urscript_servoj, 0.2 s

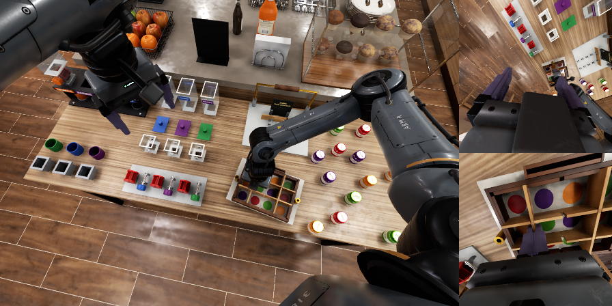R joints 64 51 -107 111 -60 -28 24, 325 -244 807, 0 0 -100, -86 -52 0, 4. L joints 127 -6 -114 70 -78 44 163, 508 -49 1244, 0 0 -100, 0 -100 0, 94. Torso joints 735. Base. Camera 207 -36 1605, 32 -24 -91, -60 -80 0
servoj([1.1207, 0.8835, -1.8696, 1.9436, -1.0414, -0.4898, 0.4259]) # right
rq_move(244) # right
servoj([2.2212, -0.1117, -1.9882, 1.2162, -1.3576, 0.7727, 2.8425]) # left
rq_move(0) # left
set_torso([0.735])
set_base([0.000, 0.000, 0.0000])

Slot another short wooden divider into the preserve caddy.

rq_move(204) # right
set_base([0.000, 0.000, -0.0003])
